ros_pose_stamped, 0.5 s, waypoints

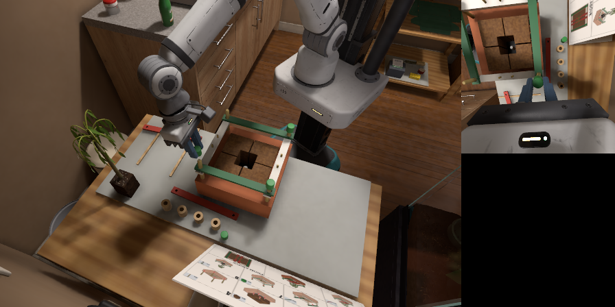R 646 29 241, -9 19 -98, 91 41 -1, 21. Camera 857 387 797, -39 -42 -82, -72 70 -1
pose: {position: {x: 0.6464, y: 0.0288, z: 0.2405}, orientation: {x: -0.542, y: -0.834, z: -0.055, w: 0.091}}
gripper: {position: 0.0208}

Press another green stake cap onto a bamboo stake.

pose: {position: {x: 0.6456, y: 0.0286, z: 0.2320}, orientation: {x: -0.542, y: -0.833, z: -0.056, w: 0.090}}
gripper: {position: 0.0001}
